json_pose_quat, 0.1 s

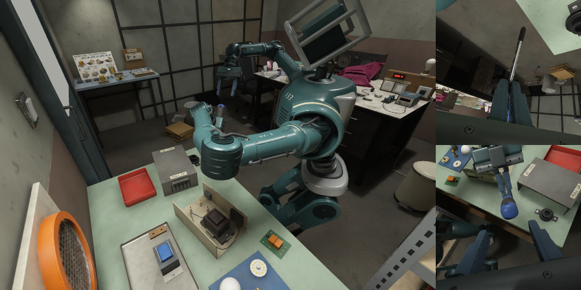R 400 -62 340, 0 66 -75, 100 0 0, 57. L 401 72 216, 0 -68 -73, 100 2 -2, 5. Base. Camera 126 797 662, 29 -78 -56, -94 -33 -3
{"right": {"position": [0.400, -0.062, 0.340], "rotation": [0.250, -0.662, -0.662, -0.248], "gripper": 0.057}, "left": {"position": [0.401, 0.072, 0.216], "rotation": [0.255, 0.649, 0.667, -0.264], "gripper": 0.005}, "base": [0.000, 0.000, 0.000]}

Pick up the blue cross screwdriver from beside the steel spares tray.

{"left": {"position": [0.400, 0.054, 0.218], "rotation": [0.268, 0.654, 0.655, -0.269], "gripper": 0.000}}
